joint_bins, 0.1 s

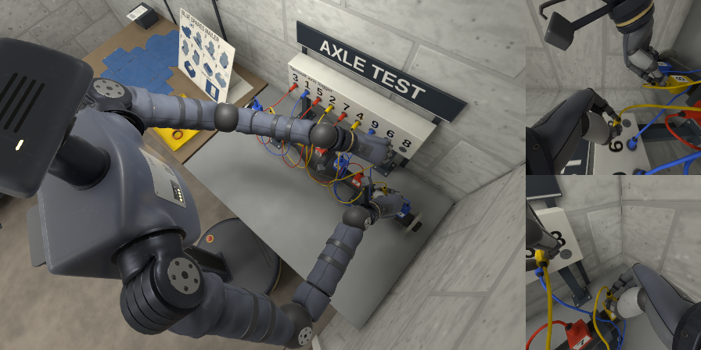R joints 26 30 -39 83 8 -40 94, 659 -193 161, 41 53 -74, 81 -59 3, 2, tips 16 35 124, 16 59 125, 6 45 63, -10 44 56, -22 42 51. L joints 47 0 -55 69 9 -35 -23, 688 -111 268, 76 7 -65, -26 94 -21, 3, tips 16 -34 124, 16 -58 125, 7 -45 63, -10 -43 56, -22 -42 51. Torso joints 914. Base. Camera 270 -334 1027, 7 42 -91, 88 -46 -14

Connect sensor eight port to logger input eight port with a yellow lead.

128 128 128 127 128 129 128 0 128 130 128 128 127 128 128 128 128 128 128 128 128 128 128 128 128 128 128 128 128 128 0 128 128 128 128 128 128 128 128 128 128 128 128 128 128 128 128 128 128 128
